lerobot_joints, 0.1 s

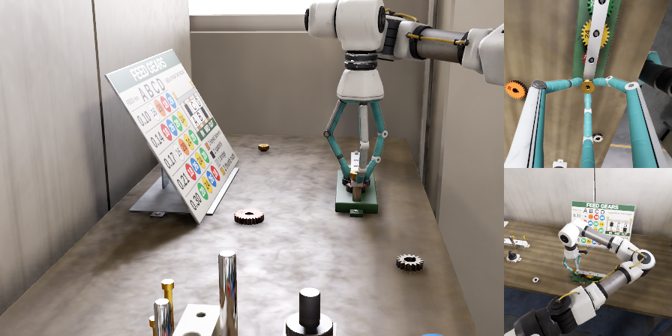R joints 70 95 -53 122 -82 99 95, 339 -393 967, 0 1 -100, -41 91 1, 22, tips 0 -18 198, 14 9 199, -15 9 199. Torso joints 293. Base. Camera 1200 429 1324, -57 -77 -28, -80 60 -1
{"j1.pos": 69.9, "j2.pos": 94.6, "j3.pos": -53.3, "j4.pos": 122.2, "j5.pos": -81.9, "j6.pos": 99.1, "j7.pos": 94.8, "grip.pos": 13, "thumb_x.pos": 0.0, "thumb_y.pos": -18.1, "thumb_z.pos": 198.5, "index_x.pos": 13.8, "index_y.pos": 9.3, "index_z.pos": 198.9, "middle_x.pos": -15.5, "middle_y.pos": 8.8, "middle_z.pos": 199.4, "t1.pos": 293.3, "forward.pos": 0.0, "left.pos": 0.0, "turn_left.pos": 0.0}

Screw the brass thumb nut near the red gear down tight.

{"j1.pos": 69.8, "j2.pos": 94.5, "j3.pos": -53.1, "j4.pos": 122.1, "j5.pos": -81.8, "j6.pos": 99.3, "j7.pos": 98.5, "grip.pos": 4, "thumb_x.pos": 0.0, "thumb_y.pos": 3.1, "thumb_z.pos": 191.4, "index_x.pos": -11.9, "index_y.pos": -7.4, "index_z.pos": 186.7, "middle_x.pos": 15.8, "middle_y.pos": -8.5, "middle_z.pos": 184.4, "t1.pos": 293.3, "forward.pos": 0.0, "left.pos": 0.0, "turn_left.pos": 0.0}
